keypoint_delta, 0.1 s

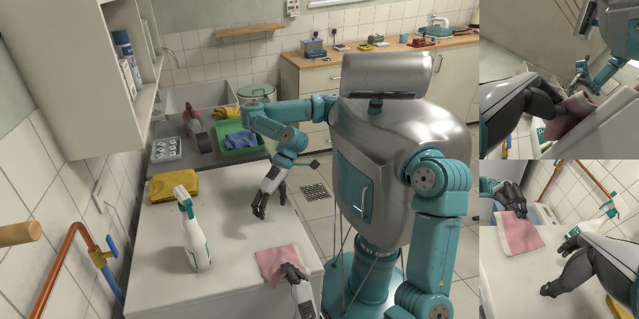R 37 615 673, -4 100 -4, -78 -6 -62, 78, tips 15 0 125, 21 93 125, 4 93 125. L 59 663 489, -30 15 94, 3 99 -14, 0, tips 15 -38 125, 21 -51 126, 5 -48 126. Base. Camera 1555, -6 53 84, 99 10 0

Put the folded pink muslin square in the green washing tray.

R498497532487501502507499493t500501500i500500500m500500500 L500487505499502498499502499t501482493i498514494m500506496 B500500500
